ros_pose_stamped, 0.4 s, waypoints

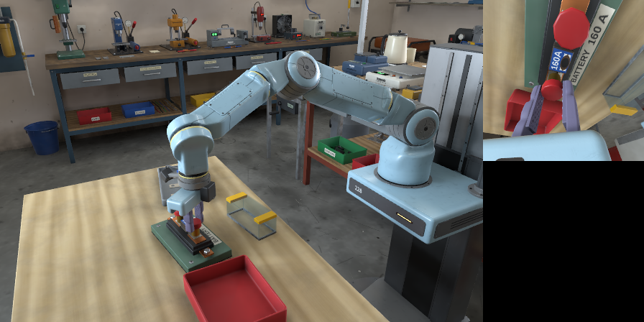R 732 33 931, -1 1 -100, -78 -62 0, 28. Base. Camera 946 729 1399, -38 -82 -42, -90 43 -2
pose: {position: {x: 0.7323, y: 0.0333, z: 0.9310}, orientation: {x: -0.900, y: 0.435, z: 0.006, w: 0.000}}
gripper: {position: 0.0280}
base: {forward: 0.0000, left: 0.0000, turn_left: 0.000}

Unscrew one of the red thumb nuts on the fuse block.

pose: {position: {x: 0.7329, y: 0.0325, z: 0.9369}, orientation: {x: -0.899, y: 0.439, z: 0.004, w: 0.003}}
gripper: {position: 0.0401}
base: {forward: 0.0000, left: 0.0004, turn_left: 0.000}
